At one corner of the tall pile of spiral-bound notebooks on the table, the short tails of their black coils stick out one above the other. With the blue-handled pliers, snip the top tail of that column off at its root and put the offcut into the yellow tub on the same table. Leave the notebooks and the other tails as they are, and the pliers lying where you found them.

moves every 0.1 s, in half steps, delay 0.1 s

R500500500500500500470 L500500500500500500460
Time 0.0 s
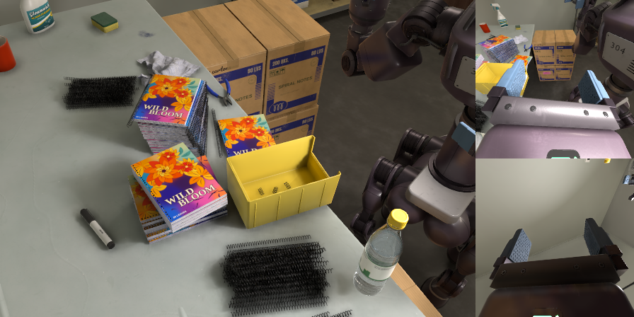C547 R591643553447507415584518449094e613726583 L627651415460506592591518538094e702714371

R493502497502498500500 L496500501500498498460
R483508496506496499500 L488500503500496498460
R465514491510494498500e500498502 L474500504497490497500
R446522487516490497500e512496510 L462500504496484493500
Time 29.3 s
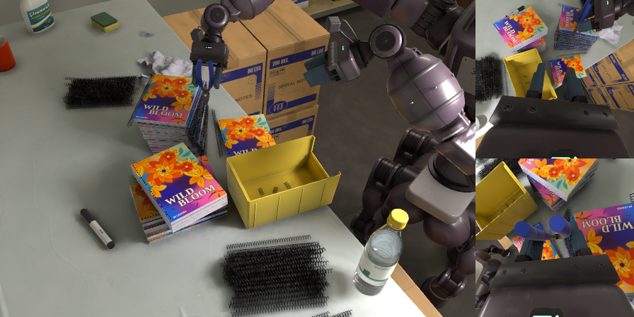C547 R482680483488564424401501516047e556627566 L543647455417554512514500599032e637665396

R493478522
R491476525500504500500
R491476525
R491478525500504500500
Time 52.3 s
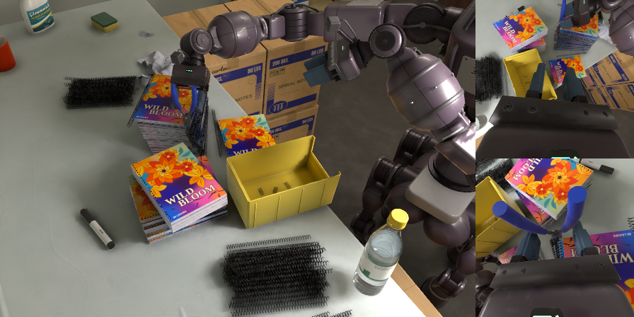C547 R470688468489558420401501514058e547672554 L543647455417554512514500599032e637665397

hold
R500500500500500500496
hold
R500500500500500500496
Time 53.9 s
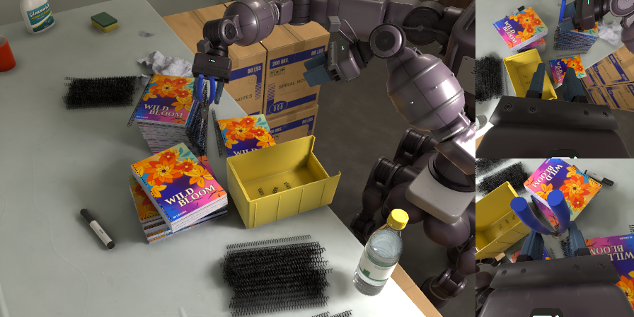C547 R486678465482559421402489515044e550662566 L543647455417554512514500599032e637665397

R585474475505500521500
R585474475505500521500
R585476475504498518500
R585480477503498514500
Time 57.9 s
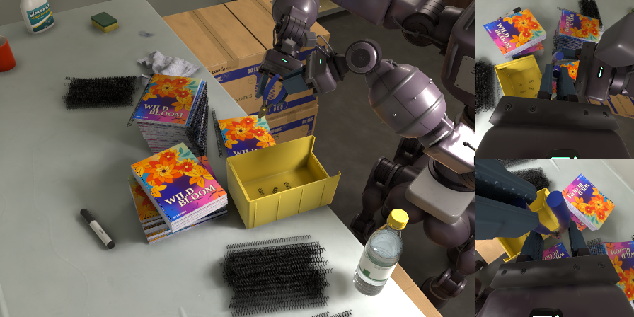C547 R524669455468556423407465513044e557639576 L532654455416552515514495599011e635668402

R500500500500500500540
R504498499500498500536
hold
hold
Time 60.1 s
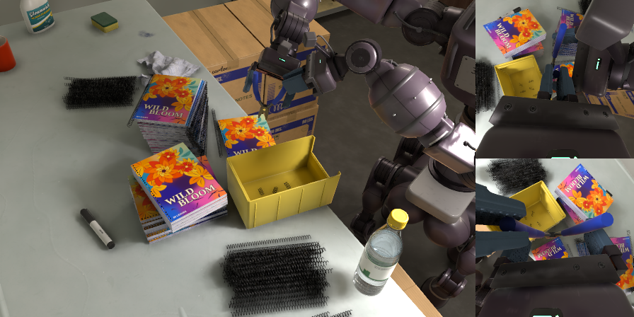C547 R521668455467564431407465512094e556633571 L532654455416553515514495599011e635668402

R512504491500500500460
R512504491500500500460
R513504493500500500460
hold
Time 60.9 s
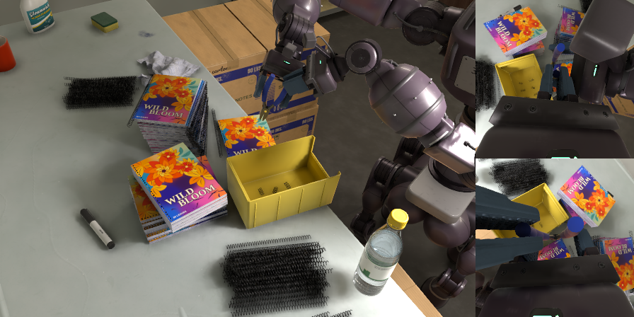C547 R524668453467564430407465512048e554637570 L532654455417553515514495599011e635668402

R502504500500500500490
R502502500500500500490 L499496504500502502500
R502502500502500500490
hold
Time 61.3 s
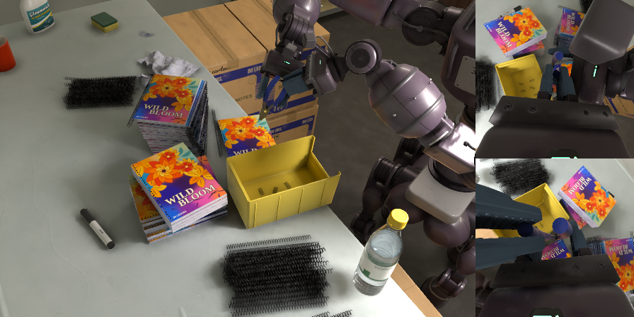C547 R524669453467564430407465512047e554637570 L532654455417553514514495599011e635667402

hold
hold
hold
L501498504500502502521
hold
hold
L499496504
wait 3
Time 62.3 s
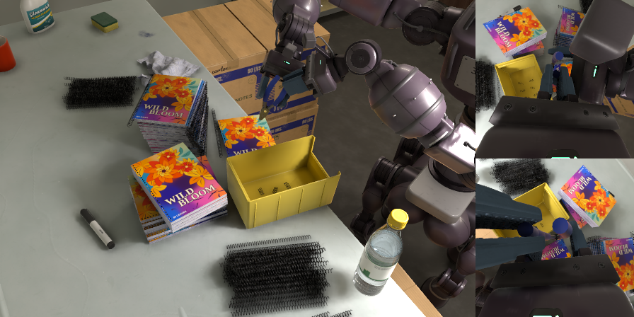C547 R524669453467564430407465512047e554637570 L532654455417553515514495599011e635668402

hold
hold
hold
hold
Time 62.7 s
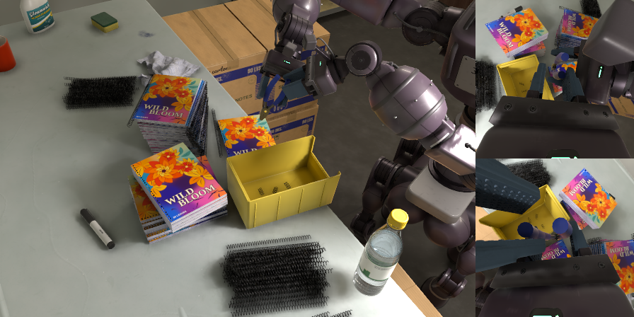C547 R524668453468562429407466511047e555636571 L532654453416553514514495599031e636668401

hold
L505494515
L511492514
R492504500 L521484514
R480506502 L536474513498502500500
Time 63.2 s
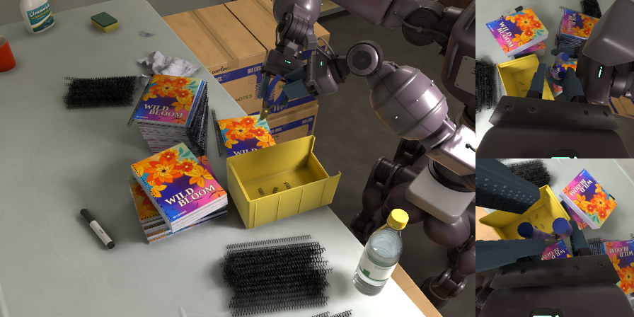C547 R525668453468562429407465511047e555635571 L533654453416553514513495599031e636668401

R459510507 L548466514496504501500
R436516514504506491500 L555462518494506501500
R421518515503506487500 L546468514
R414514519497502486500 L525482503496502499500
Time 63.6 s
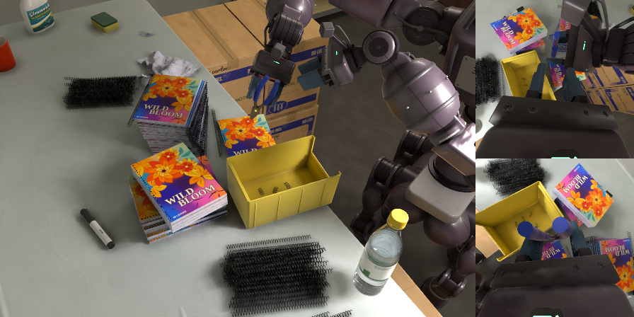C547 R516670454468564430406467512047e554638570 L541648455416553513514498599032e637666398

R411516522495500485500 L515490501
R408520529494500483500 L507496503498500498500
R408524529494502481500
R410526526495502479500
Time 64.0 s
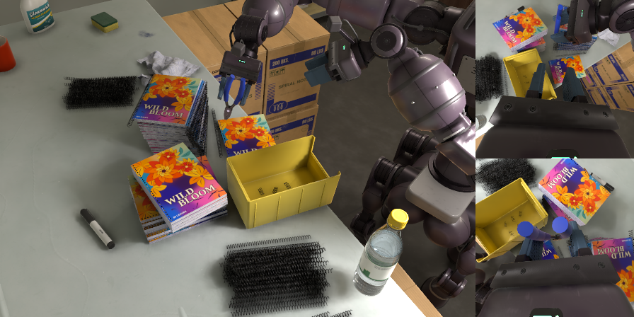C547 R498674459476565428403479513047e551648568 L544646455417554512514500599032e637665396

R413526525496502480500
R418524526494502483500
R429526522495502485500
R444526517497502488500
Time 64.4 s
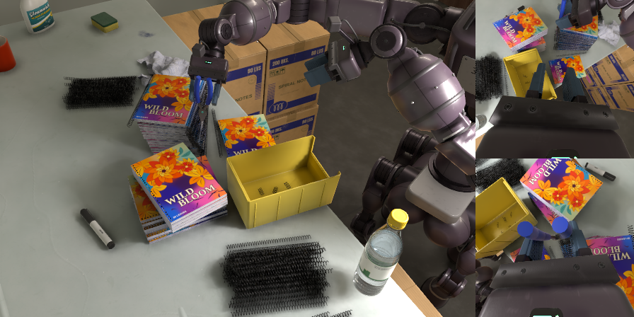C547 R480679464485565426401493514047e548661561 L544646455417554512514499599032e637665396

R460526513
R472524510500500498500
R481524506
R487522505 L500500500
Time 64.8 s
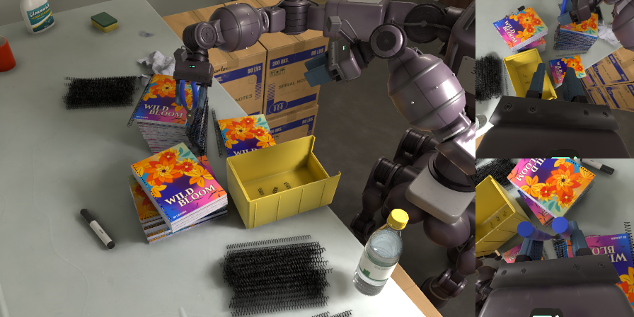C547 R472685466488565425401498514047e545667553 L544646455417554512514500599032e637665396

R490516502
R493510504
R494506501
hold
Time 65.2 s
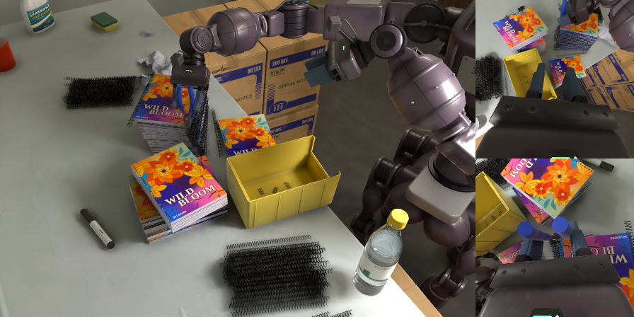C547 R470687466488565425401497514047e545669552 L544646455417554512514500599032e637665396

R500500500
hold
hold
hold
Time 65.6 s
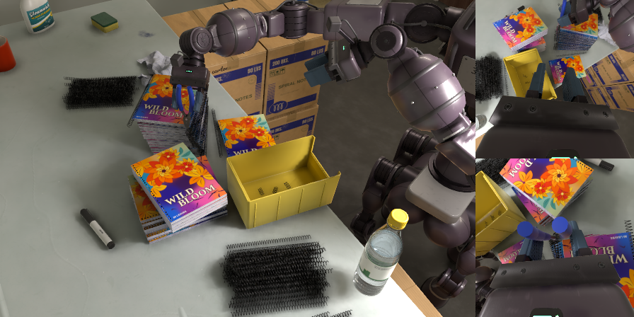C547 R470687466488565425401497514047e545669552 L544646455417554512514499599032e637665396

hold
R500502502500500500527
R500504502
hold
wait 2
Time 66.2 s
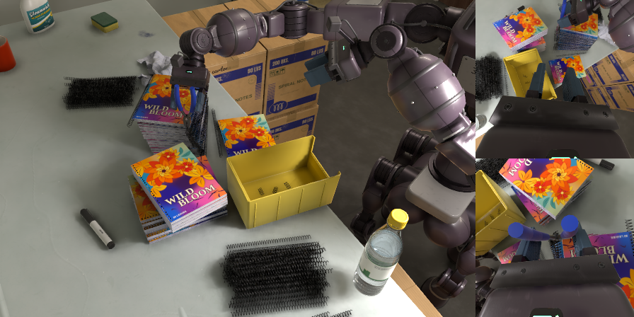C547 R470688467488565425401497514065e545669552 L544646455417554512514499599032e637665396

R500500500
R500502500
R500504500
R500504500
hold
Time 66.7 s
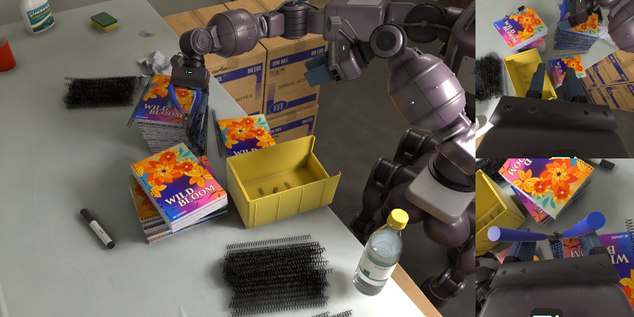C547 R470689467488565425401497514074e545669552 L544646455417554512514499599032e637665396

hold
hold
R500504502500500500496
R502506502
R502508500
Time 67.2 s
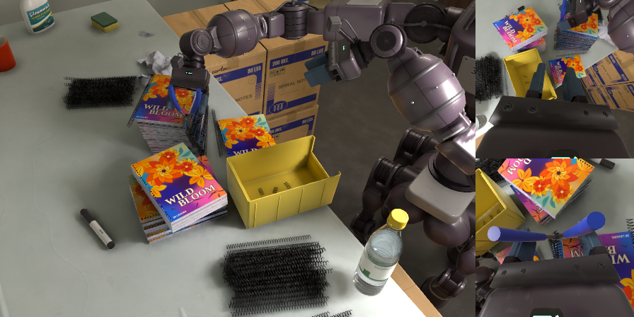C547 R470690467488565425401497514074e546670553 L544646455417554512514499599032e637665396

R502508500
R500510500
R500508502
hold
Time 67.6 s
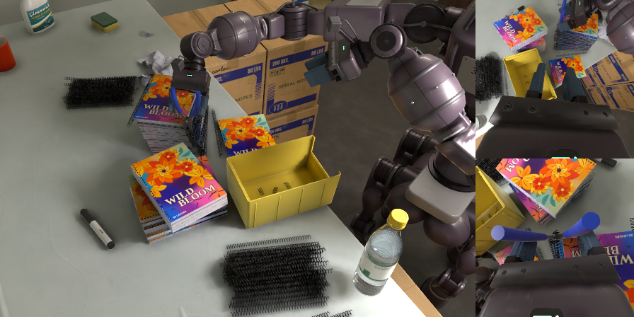C547 R470691467488565425401498514071e546670553 L544646455417554512514499599032e637665396

R500500500
hold
hold
R500502500
R500504502500500500495
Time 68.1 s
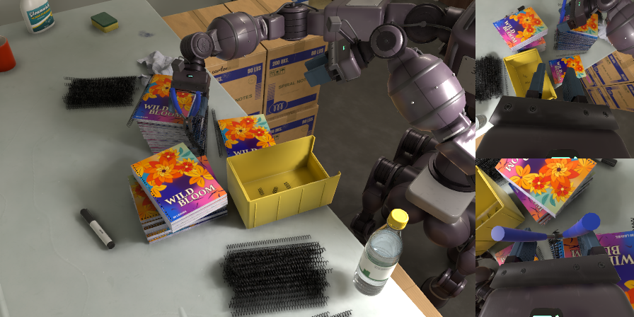C547 R470691467488565425401497514071e546671553 L544646455417554512514499599032e637665396

hold
hold
R500502500500500500495
hold
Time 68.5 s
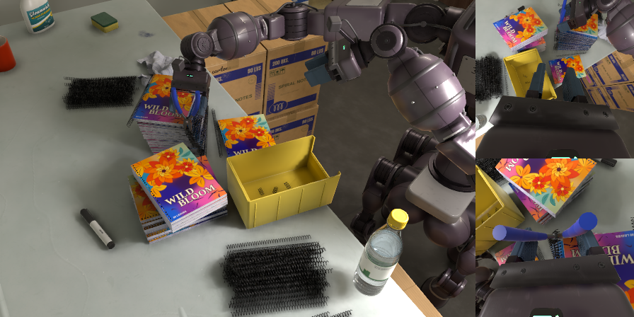C547 R470691467487565425401497514067e546671553 L544646455417554512514499599032e637665396

R498506498502500498495
R498506500502500498504
R500508500
R500512500500500500504
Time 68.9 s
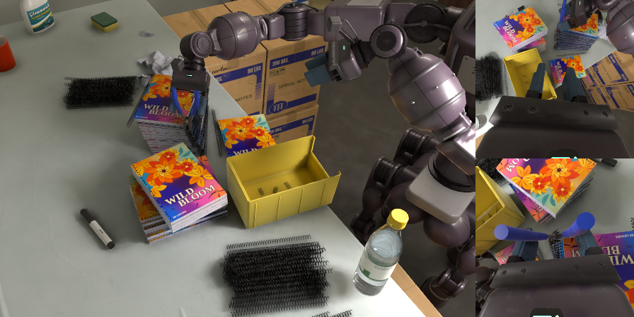C547 R470691467488565425401498514066e546671552 L544646455417554512514499599032e637665396

R500514500
R500516500
hold
R498518500
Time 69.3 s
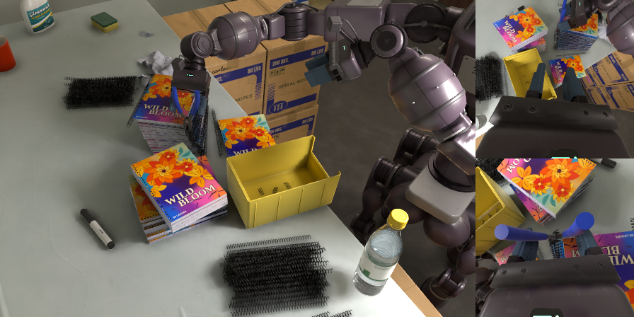C547 R470691467488564424401497514065e546671553 L544646455417554512514499599032e637665396

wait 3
R498520500504502499492
R498522500
R498524500
hold
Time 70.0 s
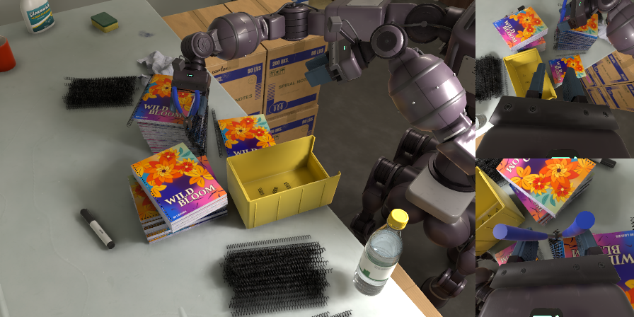C547 R470691467487564424401497515065e546671553 L544646455417554512514499599032e637665396

R498526500
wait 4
R498528500503500497490
R498530500
hold
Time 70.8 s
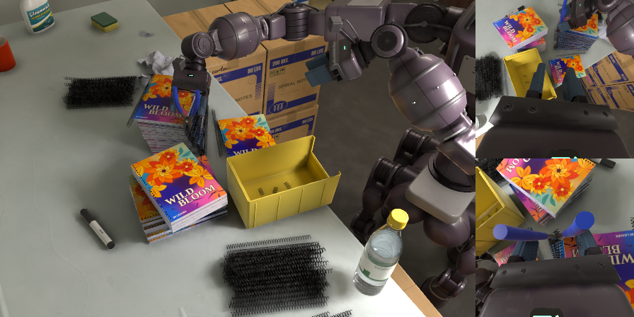C547 R471691467487563424401497515065e546671553 L544646455417554512514499599032e637665396

R498532500
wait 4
R496534501
R496536501
hold
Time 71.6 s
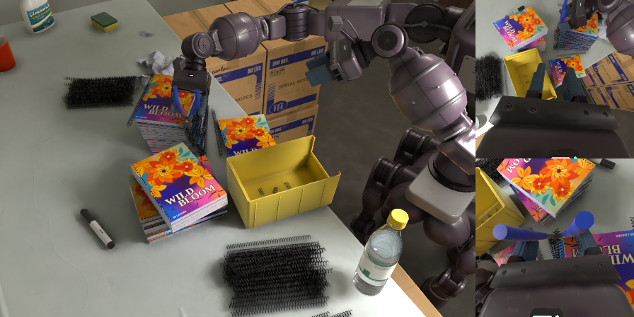C547 R470691467487563423401497515064e546672553 L544646455417554512514499599032e637665396

R498538500
hold
hold
R496538499507500496500
hold
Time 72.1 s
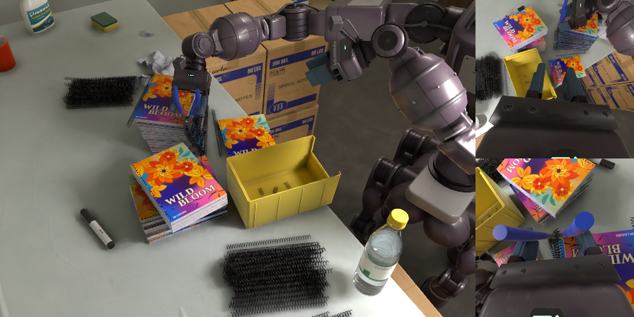C547 R471691468487563423401497515064e546672553 L544646455417554512514499599032e637665396

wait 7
R498538500
R498536502
hold
R498534502
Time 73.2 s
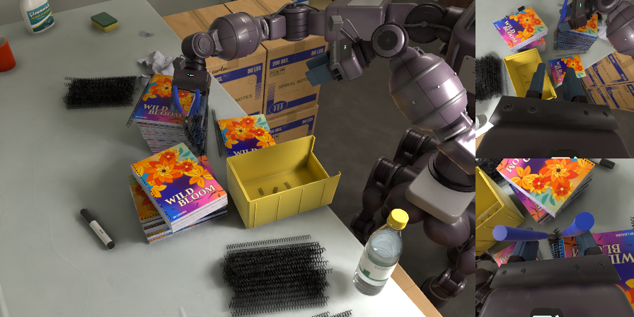C547 R470691468487563424401497515064e546672553 L544646455417554512514500599032e637665396

R500534502
hold
hold
hold
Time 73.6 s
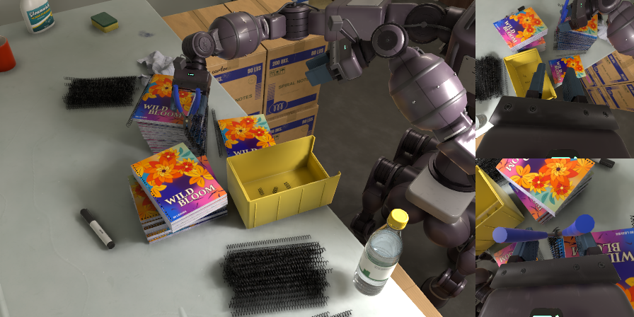C547 R471692468486563424401497515064e547672554 L544646455417554512514500599032e637665396

R499532496
hold
R499532494
R498532492
hold
R500532492
hold
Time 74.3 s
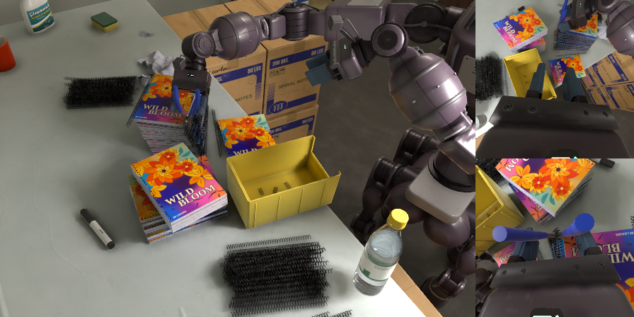C547 R470691468486564424401497515064e546671554 L544646455417554512514500599032e637665396

hold
hold
R499530496505500495504
R500528498
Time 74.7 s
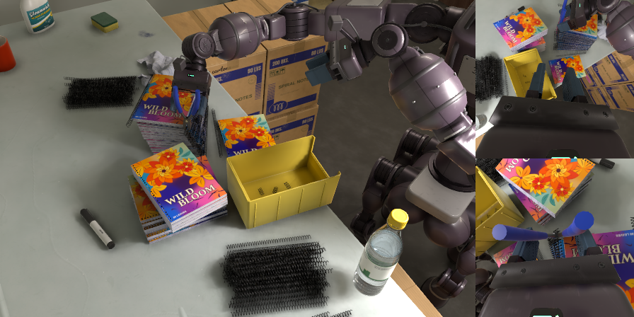C547 R471691467486564424401496515064e546672553 L544646455417554512514500599032e637665396

R500524498
R500522498
R499520496503498497500
hold
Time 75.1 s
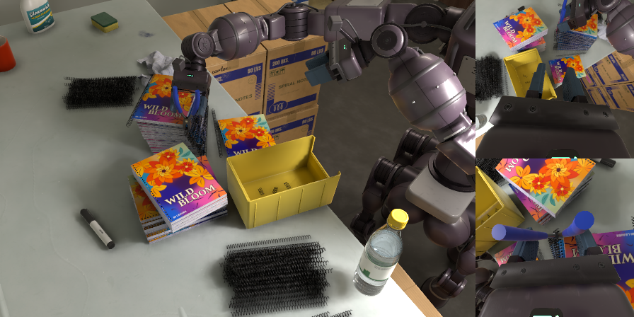C547 R470691467487564425401497515064e546671553 L544646455417554512514500599032e637665396

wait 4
R500520498503500497507
R500518500
R500514500
R500512500
hold
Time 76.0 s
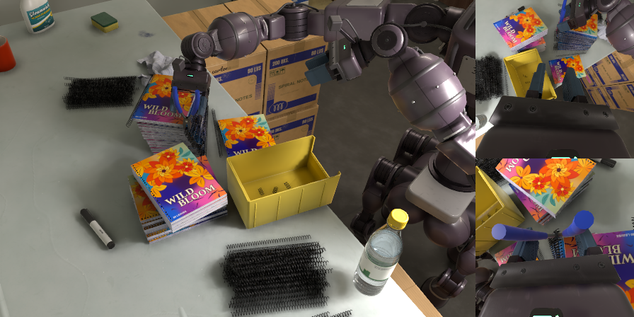C547 R470691467487564425401497515064e546671553 L544646455417554512514500599032e637665396

R500512498
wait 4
R500508500
R500506500
hold
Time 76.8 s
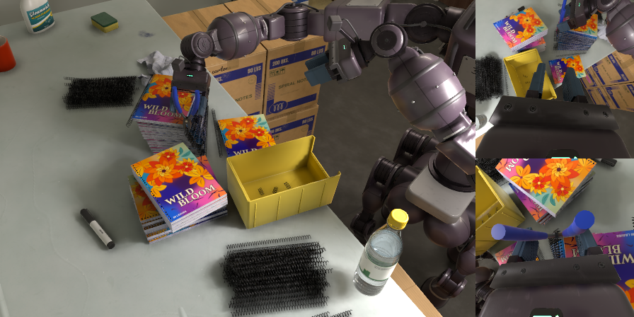C547 R470691467487565425401498514065e546671553 L544646455417554512514500599032e637665396

hold
R500504500
R500504500500500500507
R500504498500500500507
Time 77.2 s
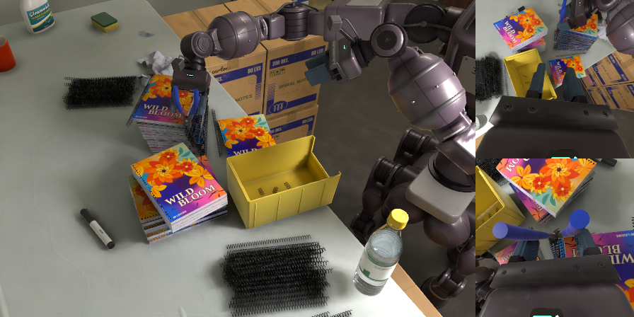C547 R470691467488565425401498514062e546671553 L544646455417554512514500599032e637665396

hold
hold
R500502500500500500507
hold
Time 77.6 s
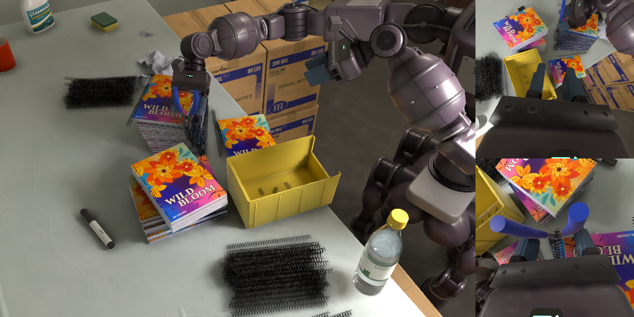C547 R470691467488565425401498514058e546671553 L544646455417554512514500599032e637665396

R500500500500500500507
hold
R500502500500500500507
hold
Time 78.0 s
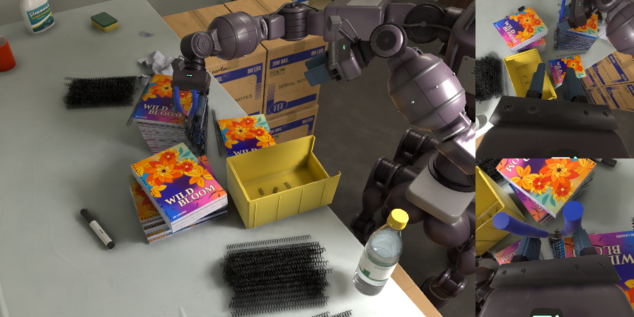C547 R470691467488565425401498514054e546671553 L544646455417554512514500599032e637665396

R500502500500500500504
R500494500
R500488500502500500504
R500480500
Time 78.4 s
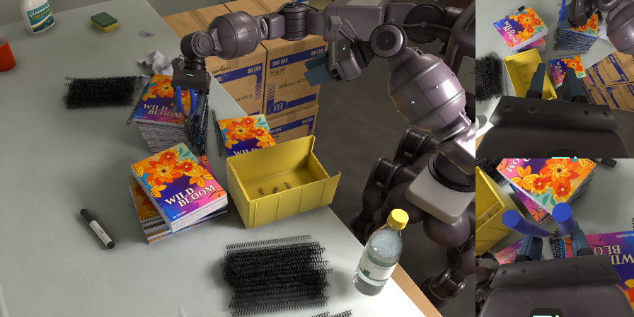C547 R470690467487565425401498514046e546671553 L544646455417554512514500599032e637665396

R500482500500500500504
hold
hold
hold
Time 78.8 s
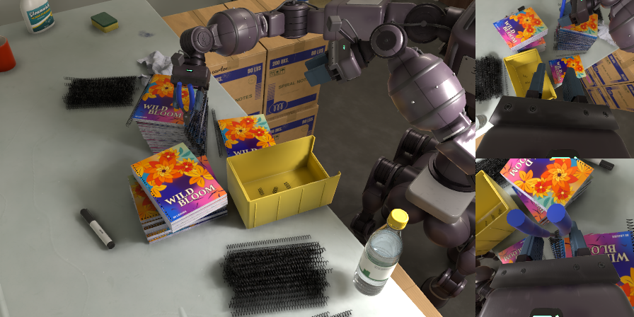C547 R470687467487565425401497514045e546669553 L544646455417554512514500599032e637665396

R500500500
R502498500 L500500500500500500516
R506490499498498498500 L503502497500502502500
R516478497498494498500 L507506492500506502500
R529460493495488497500 L513510487503510503500
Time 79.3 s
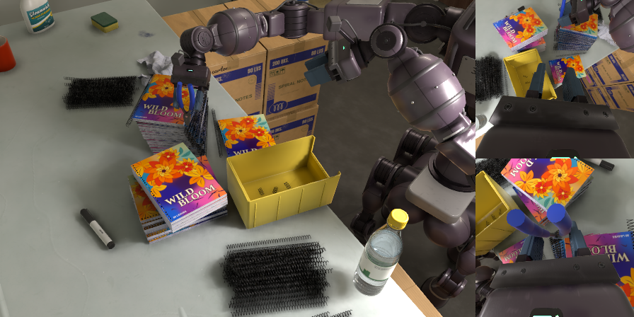C547 R471686467489565425401498513045e546669553 L544647455417554513515500599038e638666395

R543448490493484495500 L516512482504514507500
R558444485489478494500e504486518 L521516477504518509500
R569446479487474495500e505492515 L525518474504522509500
R578456474484470493500e505504511 L527518474504524509500
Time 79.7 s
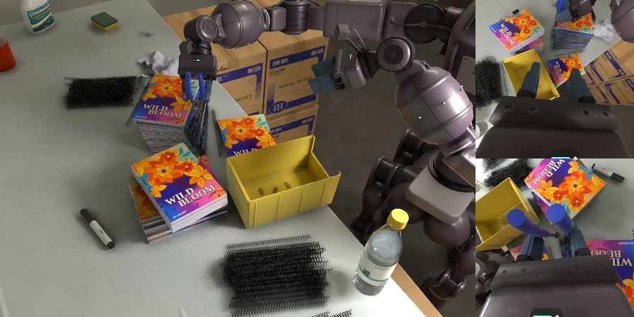C547 R479677465498561421400501503045e546666556 L547648451416550521524499597048e642671391

R584464471482466494500e505516505 L527516474505524511500
R586474471482466492500 L527518474505522511500
R585476469482466492500 L526518472504522509500
R588476470484466491500 L529518473504522509500
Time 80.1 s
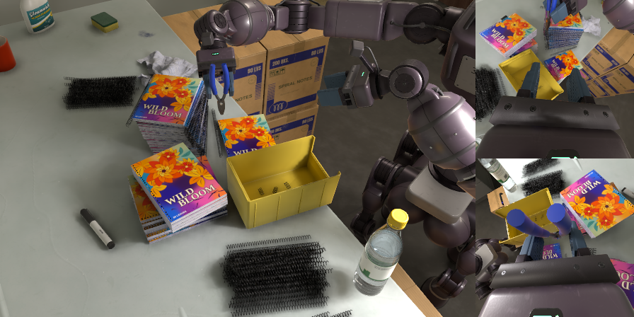C547 R496669460519551416402504481045e547668557 L553652446417542537540498592048e650679383

R586472473484466493500 L527516474507522511500
R586474471484466491500e501526485 L523518472506522509500
R586474471482466492500e500526482 L517520476504520509500
R586474473482466492500 L508524482504516507500
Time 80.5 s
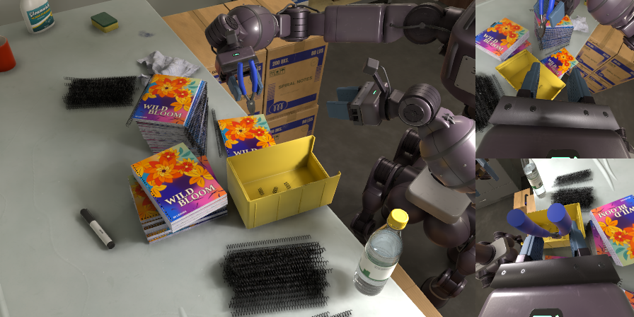C547 R516663453544539419411506455045e547675554 L559656439422534552555499583048e660686377

R587472475482466494500 L501524485503512505500
R584474473484466493500 L494520491
R582476474484468491500 L491516496
R575476477484470493500e498524466
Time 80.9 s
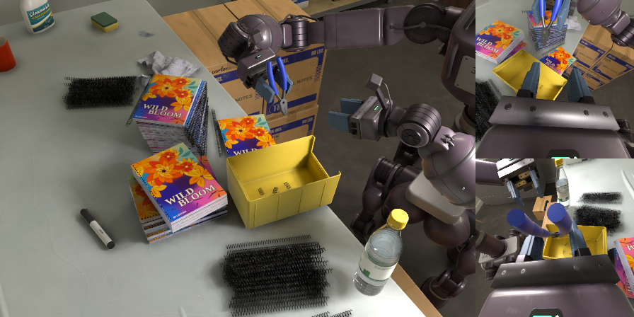C547 R532658449562528427423504436045e547680549 L559660437425531558561500579048e662689376

R564480482487474495500
R546484488491482496500 L500500500
R531492491495488495500
R514496497
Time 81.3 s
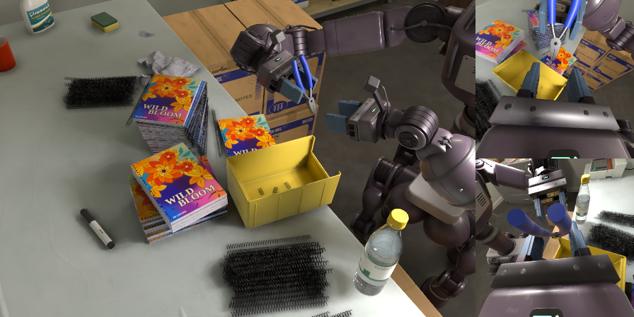C547 R545654445575519437436500423045e547685543 L558661437425531558561500579048e662689377

R504498499498498500500
hold
R500500500500500500500
L500502500500502500488
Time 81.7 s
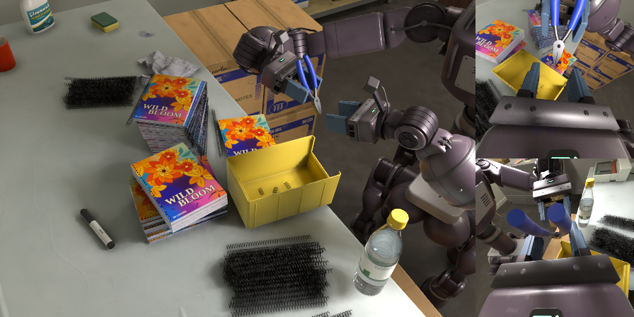C547 R547653445577517439438499422045e547686541 L558661437425531558561500579048e662690377

L495502503
L490500508500500500500
L482500518500498500500
L475502524
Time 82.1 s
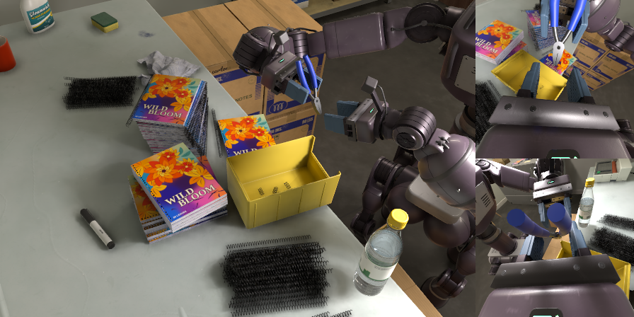C547 R547654445577517439438500422045e547686541 L557661437425531559561500579048e661689377

L469504527500498500500
L467506526
L470506523
L477508517
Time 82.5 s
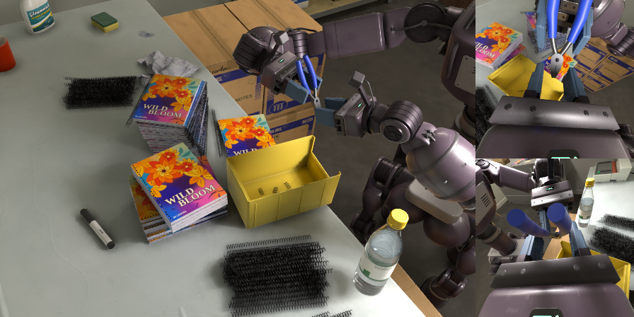C547 R547654445577517439438500422045e547686541 L551662443424531558561499580036e656688382

L484506512
L492504508
L495502503
hold
